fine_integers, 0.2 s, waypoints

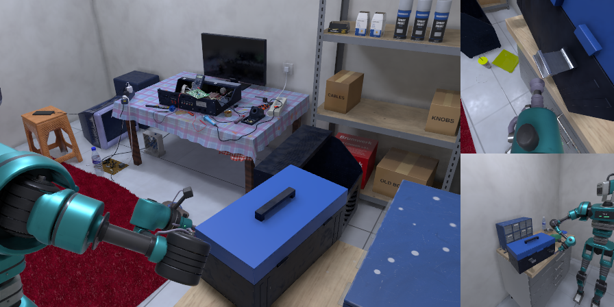R 405 -271 72, 61 -52 -59, -39 -85 34, 40. Camera -227 -821 813, 71 50 -50, 56 -83 -4
40487,-27120,7212,24163,-3214,10324,4000

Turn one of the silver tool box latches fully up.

41480,-28492,8412,24249,-3351,10204,4000
